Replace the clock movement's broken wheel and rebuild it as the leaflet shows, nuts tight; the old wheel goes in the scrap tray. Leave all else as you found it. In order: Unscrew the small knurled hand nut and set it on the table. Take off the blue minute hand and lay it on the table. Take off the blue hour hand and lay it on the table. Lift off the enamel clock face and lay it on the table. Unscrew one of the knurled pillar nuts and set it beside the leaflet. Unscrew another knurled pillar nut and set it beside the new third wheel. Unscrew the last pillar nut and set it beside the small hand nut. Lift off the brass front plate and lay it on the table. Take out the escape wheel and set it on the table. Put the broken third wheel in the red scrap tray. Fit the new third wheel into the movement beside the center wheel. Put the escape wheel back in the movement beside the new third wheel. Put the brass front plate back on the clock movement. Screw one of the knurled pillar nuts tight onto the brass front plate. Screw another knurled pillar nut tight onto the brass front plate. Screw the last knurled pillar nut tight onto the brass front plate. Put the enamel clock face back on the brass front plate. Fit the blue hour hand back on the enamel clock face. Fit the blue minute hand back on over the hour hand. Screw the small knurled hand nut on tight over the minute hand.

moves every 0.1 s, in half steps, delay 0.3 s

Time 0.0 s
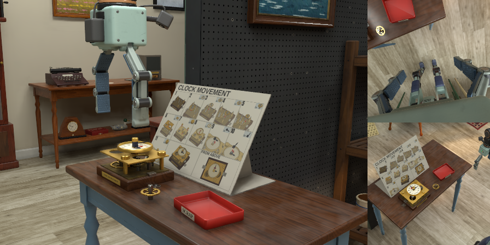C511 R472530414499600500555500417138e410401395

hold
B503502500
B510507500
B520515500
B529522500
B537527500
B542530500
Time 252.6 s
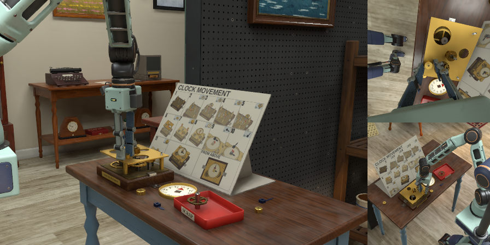C511 R459573519500600500534500594033e457448450

R502502500500452500500
R500500500500486500500
R500500500
R500500500500518500500
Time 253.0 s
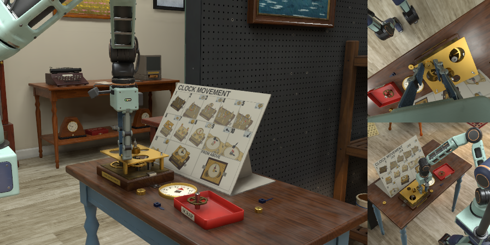C511 R459572519500600500456500590031e464455445

R500500500500562500500
R500500500500598500500
R500500500500608500500e469472521
R500500500500610502500
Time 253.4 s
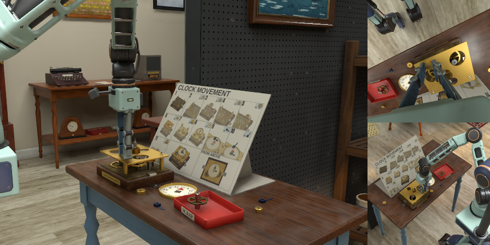C511 R459573519500600500455499589023e465455445

R500500500500612502500
R500500500498608500500
R500500500498610500500
R500500500500610500500
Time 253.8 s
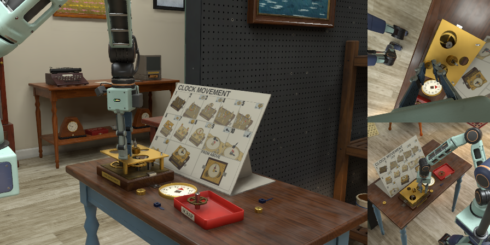C511 R459573519500600501533499594023e458448449

R500500502500610500500e469482523
R500500502500610500500
R500500502500610502500
R500500502500608502500
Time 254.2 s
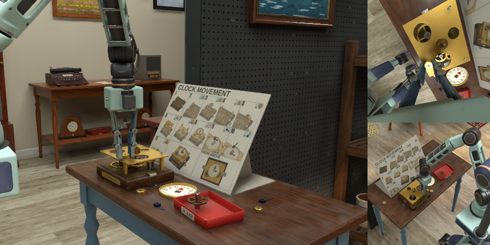C511 R459573519500600500592500538023e449442455

R500500502500610500500
R500500502500608500500
R502500502502610500500
R502500502500610500500e474492516
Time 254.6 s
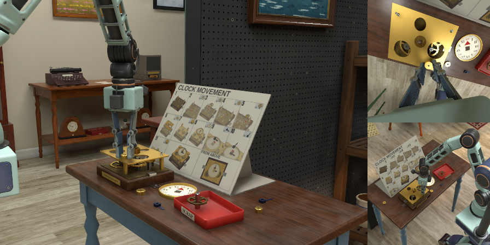C511 R459573519500600500594500466023e443439460

R502500502500610500500
R502500500500610500500
R502500500500608500500
R502500500500608500500
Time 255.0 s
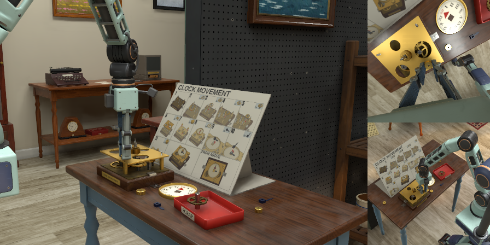C511 R458573519500600499527500404023e436437465

R502500500500610500500
R502500500500612500500e478498516
R502500500500612500500
R502500500500612500500
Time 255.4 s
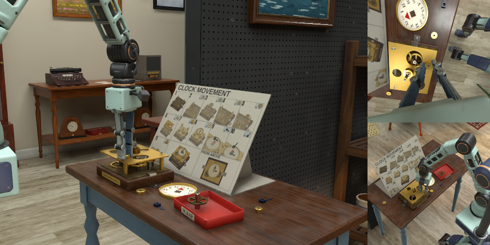C511 R458573519499600500447499415023e430436469

R500500500500610500500
R500500500500592500500
R500500500498548500500
hold
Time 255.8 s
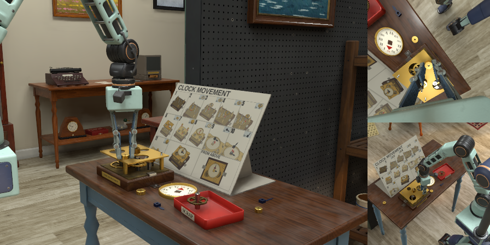C511 R458573519499600501403500475023e425435473

hold
R500500500500498500510
hold
R500500500500500500500
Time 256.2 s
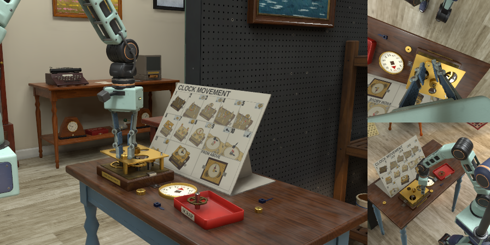C511 R459573519500600500404500528023e422436476

hold
R500502498500498500500
R500502498500462500500
R500500500500418500500
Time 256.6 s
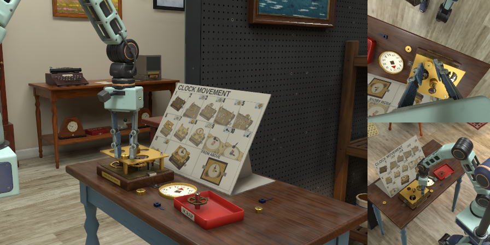C511 R459573519500600500404500527033e422436476

R500498500500394500500e529500477
R500500500500390500500
R502500500500392500500
R500500502500390500500
